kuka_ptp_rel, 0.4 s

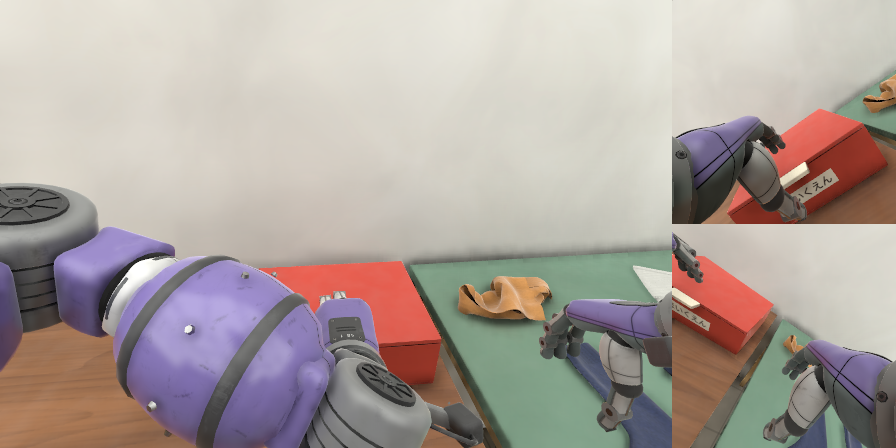R joints 139 71 -103 128 -114 64 -127, 491 -223 143, 0 0 -100, 98 17 0, 73, tips 15 3 124, 21 91 126, 4 91 126, -12 91 122. L joints 128 23 -108 130 28 -108 118, 508 42 127, 44 10 -89, -87 -20 -45, 81, tips 15 1 124, 21 -95 125, 4 -95 126, -13 -96 122. Torso joints 330. Base. Head 9 26. Camera 204 14 462, 89 14 -44, 15 -99 0

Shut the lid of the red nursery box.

R: PTP_REL {A1 0.85, A2 -0.23, A3 0.85, A4 -0.07, A5 1.41, A6 1.05, A7 -0.37}
R: GRIP(96.0)
R: SET_thumb({thumb_x -0.1, thumb_y -8.3, thumb_z -0.9})
R: SET_index({index_x 0.1, index_y 9.1, index_z -1.0})
R: SET_middle({middle_x 0.0, middle_y 8.4, middle_z 0.1})
R: SET_ring({ring_x -0.1, ring_y 8.9, ring_z 0.3})
L: PTP_REL {A1 2.76, A2 7.40, A3 6.15, A4 1.43, A5 10.74, A6 7.11, A7 -7.74}
L: GRIP(96.0)
L: SET_thumb({thumb_x 0.0, thumb_y 5.3, thumb_z -0.4})
L: SET_index({index_x 0.0, index_y -4.0, index_z -0.4})
L: SET_middle({middle_x 0.0, middle_y -4.6, middle_z 0.1})
L: SET_ring({ring_x 0.0, ring_y -6.2, ring_z 0.1})
